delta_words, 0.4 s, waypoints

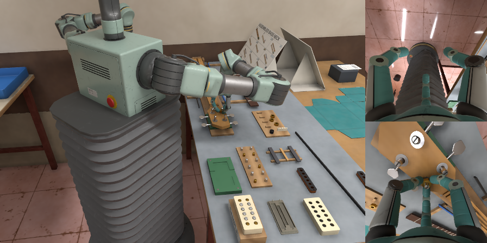R 168 655 1100, -5 100 -1, -35 -1 94, 17, tips 0 -15 146, 16 9 147, -14 9 146. L -283 521 1396, 1 100 0, 76 0 64, 80, tips 0 48 147, 42 -24 146, -41 -24 146. Base. Camera 709, -1 55 84, 100 2 0

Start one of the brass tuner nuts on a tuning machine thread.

R left 1 up 1 away 1 cw 4 open 8t500494500i502502500m496501500 L right 0 close 1t500500500i500500500m500500500 B500500500
